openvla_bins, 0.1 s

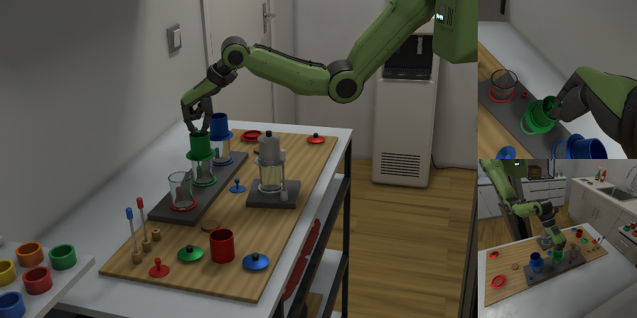R -104 -75 1426, 6 90 42, -100 2 9, 1, tips 15 35 125, 16 58 126, 7 44 67, -10 41 59. Base. Camera 709, -6 -90 -42

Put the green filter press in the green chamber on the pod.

128 128 128 128 128 128 0 128 125 128 128 130 128 128 128 128 128 128 128 128 128 128
